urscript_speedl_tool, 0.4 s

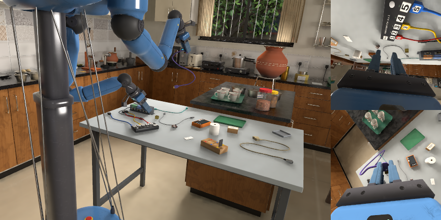R 139 100 1583, 41 78 46, 55 19 -81, 19. L -75 430 1372, 54 77 34, -54 0 84, 31. Base. Camera 556, 2 30 95, 100 -6 0

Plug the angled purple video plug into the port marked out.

speedl(in_tool([0.000, 0.000, 0.000, 0.00, 0.00, 0.00]), a=5) # right
rq_move(254) # right
speedl(in_tool([0.000, 0.000, 0.000, 0.00, 0.00, 0.00]), a=5) # left
rq_move(172) # left
set_base([0.000, 0.000, 0.000])
